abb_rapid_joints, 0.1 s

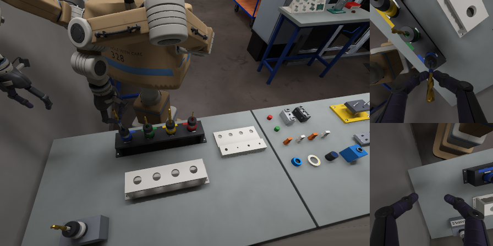R joints 136 16 -124 89 -73 43 54, 418 -211 291, 0 0 -100, -21 98 0, 50, tips 0 -34 146, 0 33 147. L joints 126 -2 -108 93 -69 34 -2, 353 47 233, 0 0 -100, 99 -13 0, 5, tips 0 10 146, 0 -11 146. Torso joints 548. Base. Camera 652 395 738, -57 -15 -81, -28 96 2
T_ROB_R: MoveAbsJ [135.8,16.3,-123.8,88.9,-72.6,43.0,54.3], vmax, fine, tool0;
T_ROB_R: g_MoveTo 49.7;
T_ROB_R: Set_thumb [0.0,-33.5,146.0];
T_ROB_R: Set_index [0.0,32.8,146.5];
T_ROB_L: MoveAbsJ [125.9,-2.2,-107.6,93.1,-68.9,33.7,-1.5], vmax, fine, tool0;
T_ROB_L: g_MoveTo 4.9;
T_ROB_L: Set_thumb [0.0,10.3,145.6];
T_ROB_L: Set_index [0.0,-11.2,146.1];
Set_torso [548.1];
Set_base [0.0,0.0,0.0];

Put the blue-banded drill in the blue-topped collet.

T_ROB_R: g_MoveTo 50.2;
T_ROB_R: Set_thumb [0.0,-34.0,146.0];
T_ROB_R: Set_index [0.0,33.4,146.5];
T_ROB_L: MoveAbsJ [125.6,-2.2,-107.7,93.0,-68.8,33.7,-1.7], vmax, fine, tool0;
T_ROB_L: g_MoveTo 0.0;
T_ROB_L: Set_thumb [0.0,1.8,141.9];
T_ROB_L: Set_index [0.0,0.4,141.1];
